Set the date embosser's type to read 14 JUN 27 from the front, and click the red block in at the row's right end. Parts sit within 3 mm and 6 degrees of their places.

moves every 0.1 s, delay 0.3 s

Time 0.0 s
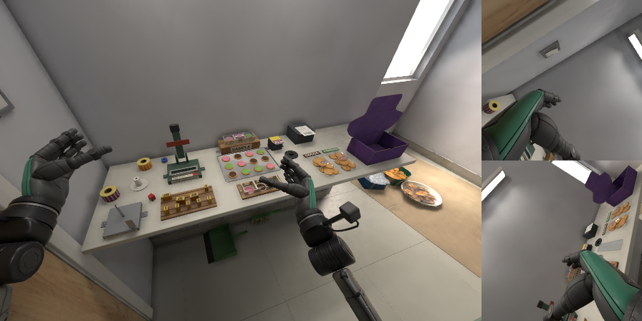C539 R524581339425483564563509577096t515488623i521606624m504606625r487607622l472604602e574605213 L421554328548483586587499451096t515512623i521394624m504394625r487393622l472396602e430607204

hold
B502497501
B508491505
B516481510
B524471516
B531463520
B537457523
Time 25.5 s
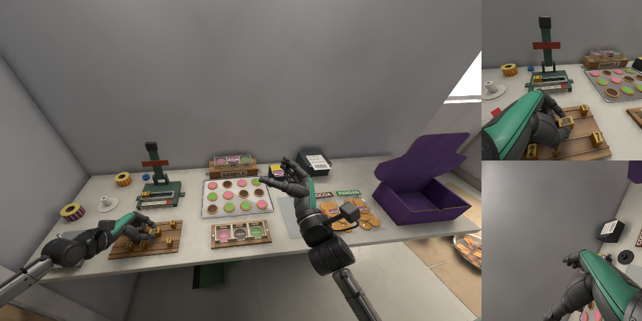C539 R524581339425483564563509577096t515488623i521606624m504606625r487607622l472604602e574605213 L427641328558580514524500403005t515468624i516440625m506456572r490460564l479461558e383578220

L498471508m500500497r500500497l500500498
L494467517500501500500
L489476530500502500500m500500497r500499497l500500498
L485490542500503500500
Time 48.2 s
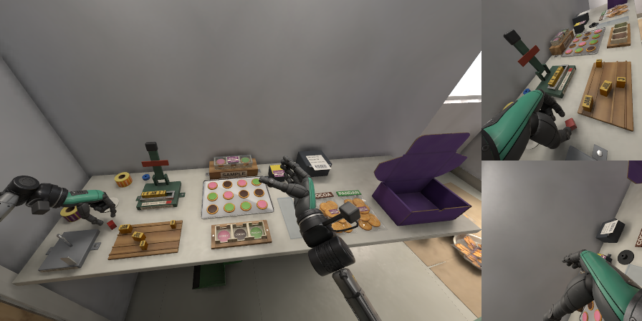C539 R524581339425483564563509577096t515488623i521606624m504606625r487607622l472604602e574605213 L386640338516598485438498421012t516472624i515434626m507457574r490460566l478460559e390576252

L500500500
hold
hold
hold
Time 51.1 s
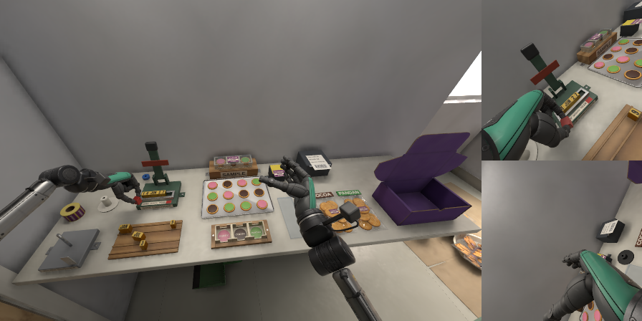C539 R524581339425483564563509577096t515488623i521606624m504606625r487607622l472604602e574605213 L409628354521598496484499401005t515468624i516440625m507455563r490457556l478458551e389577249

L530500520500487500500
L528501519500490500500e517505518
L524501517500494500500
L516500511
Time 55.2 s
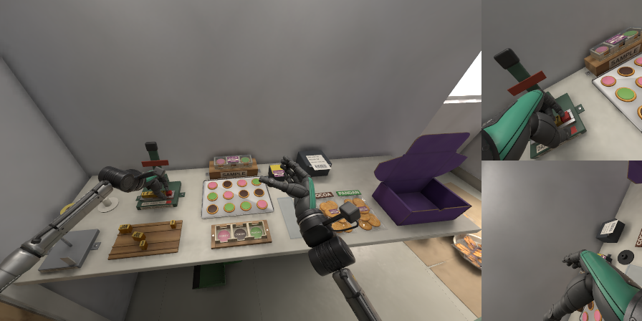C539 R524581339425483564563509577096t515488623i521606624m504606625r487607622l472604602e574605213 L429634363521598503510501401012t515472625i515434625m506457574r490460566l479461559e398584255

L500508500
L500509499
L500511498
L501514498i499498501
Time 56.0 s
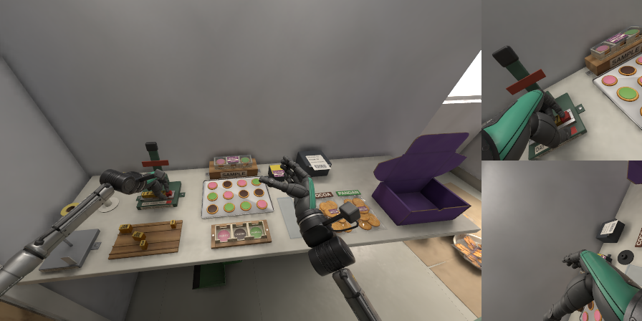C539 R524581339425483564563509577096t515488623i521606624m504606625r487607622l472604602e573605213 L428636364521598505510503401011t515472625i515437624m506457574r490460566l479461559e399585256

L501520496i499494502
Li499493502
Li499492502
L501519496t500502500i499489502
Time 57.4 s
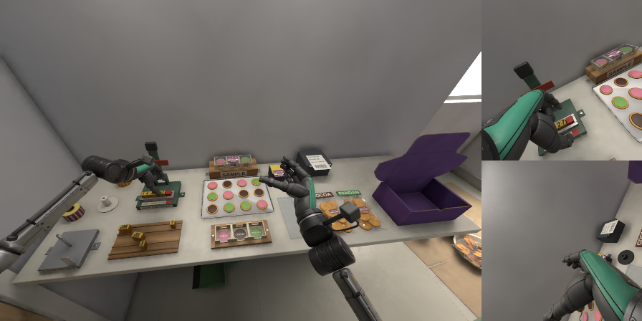C539 R524581339425483564563509577096t515488623i521606624m504606625r487607622l472604602e574605213 L428619359531595503510500401032t515484625i514418625m506457574r490460566l479461559e391580250

L491495468500500485500
L492496467500500485500
L492496465500500486500e484483464
L492496465499501488500
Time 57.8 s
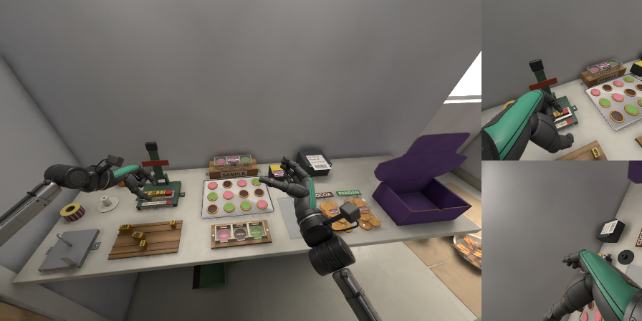C539 R524581339425483564563509577096t515488623i521606624m504606625r487607622l472604602e574605213 L425614346549587503510497401030t515484625i515422625m506457574r490460566l479461559e384577236

L493496469499501492500
L495497475500500496500
L498498486500500498500
hold
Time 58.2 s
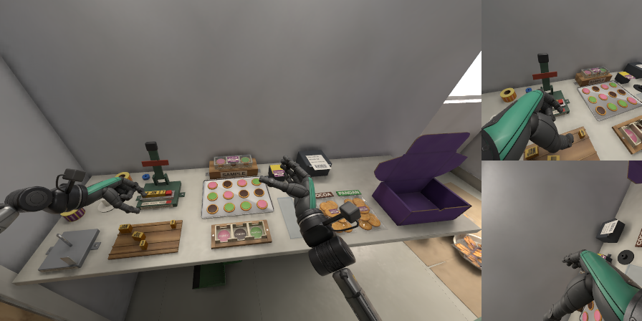C539 R524581339425483564563509577096t515488623i521606624m504606625r487607622l472604602e574605213 L423612332564577503509496401030t515484625i515422625m506457574r490460566l479461559e378569222

L500500500
hold
hold
hold
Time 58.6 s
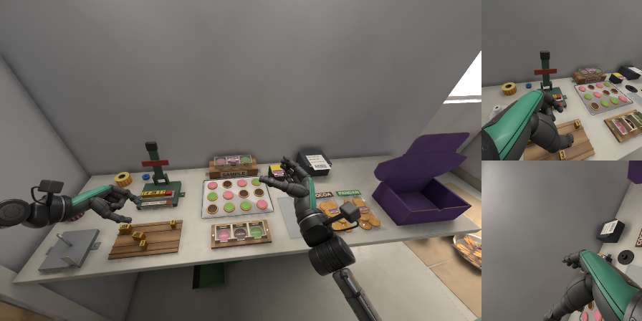C539 R524581339425483564563509577096t515488623i521606624m504606625r487607622l472604602e574605213 L422611327566575503510495401030t515484625i515422625m506457574r490460566l479461559e377567219

hold
hold
hold
hold
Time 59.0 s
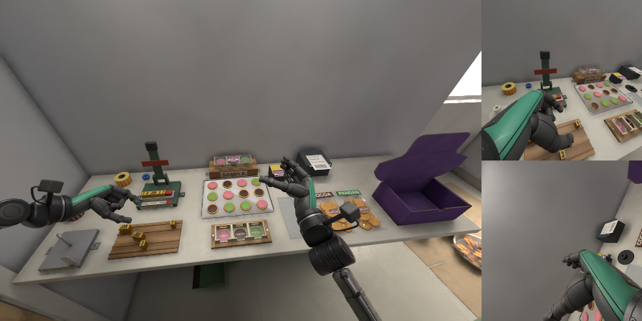C539 R524581339425483564563509577096t515488623i521606624m504606625r487607622l472604602e574605213 L422611327566575503509495401030t515484625i515422625m506457574r490460566l479461559e377567219

hold
hold
hold
hold
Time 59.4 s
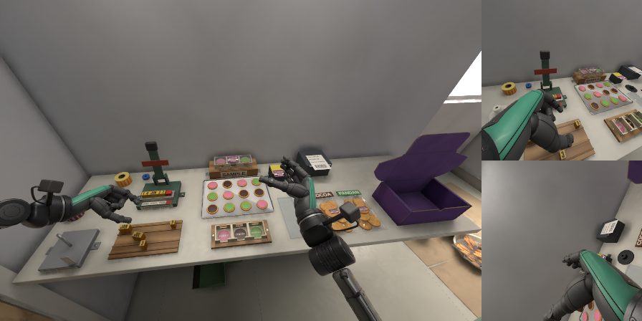C539 R524581339425483564563509577096t515488623i521606624m504606625r487607622l472604602e574605213 L422611327566575503509495401030t515484625i515422625m506457574r490460566l479461559e377567219

done
